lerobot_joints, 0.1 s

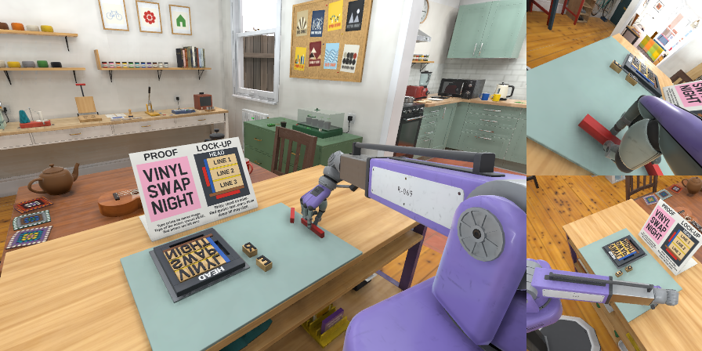R joints 21 77 177 33 -94 -119, 622 -123 33, 0 0 -100, -8 100 0, 0, tips 16 40 121, 16 65 122, 6 34 81, -8 29 72, -17 31 63. Torso joints 708. Base. Camera -33 394 550, 83 -41 -38, -43 -90 1
{"j1.pos": 21.3, "j2.pos": 76.5, "j3.pos": 176.9, "j4.pos": 32.8, "j5.pos": -94.0, "j6.pos": -119.0, "grip.pos": 0, "thumb_x.pos": 15.6, "thumb_y.pos": 40.0, "thumb_z.pos": 120.8, "index_x.pos": 15.8, "index_y.pos": 65.1, "index_z.pos": 122.5, "middle_x.pos": 6.3, "middle_y.pos": 33.6, "middle_z.pos": 80.6, "ring_x.pos": -8.5, "ring_y.pos": 29.5, "ring_z.pos": 72.2, "little_x.pos": -16.7, "little_y.pos": 30.5, "little_z.pos": 62.7, "t1.pos": 707.7, "forward.pos": 0.0, "left.pos": 0.0, "turn_left.pos": 0.0}

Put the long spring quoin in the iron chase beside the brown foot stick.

{"j1.pos": 21.3, "j2.pos": 76.5, "j3.pos": 176.3, "j4.pos": 32.8, "j5.pos": -94.0, "j6.pos": -118.9, "grip.pos": 0, "thumb_x.pos": 16.9, "thumb_y.pos": 51.5, "thumb_z.pos": 116.3, "index_x.pos": 17.2, "index_y.pos": 54.0, "index_z.pos": 120.1, "middle_x.pos": 7.3, "middle_y.pos": 32.6, "middle_z.pos": 76.6, "ring_x.pos": -8.5, "ring_y.pos": 28.5, "ring_z.pos": 68.2, "little_x.pos": -15.7, "little_y.pos": 30.5, "little_z.pos": 58.7, "t1.pos": 707.8, "forward.pos": 0.2, "left.pos": 0.0, "turn_left.pos": 0.0}
